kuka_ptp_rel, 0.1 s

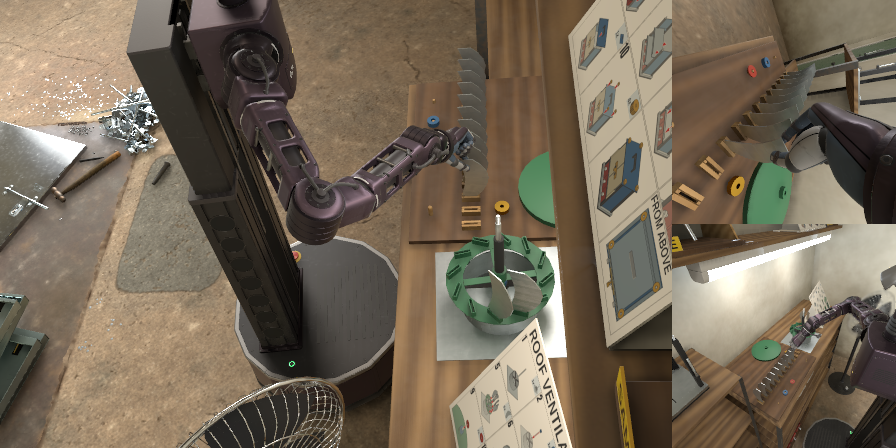R joints 63 72 -85 121 71 -31 -42, 448 -181 128, 49 -5 -87, 11 99 0, 2, tips 13 28 104, 13 50 106, 6 37 63, -8 33 55, -18 33 50. Torso joints 759. Base. Camera 379 -1284 1356, -13 62 -77, 98 -2 -18

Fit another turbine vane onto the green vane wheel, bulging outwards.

GRIP(0.6)
SET_thumb({thumb_x -0.5, thumb_y 0.9, thumb_z 0.0})
SET_index({index_x -0.1, index_y -1.2, index_z 0.1})
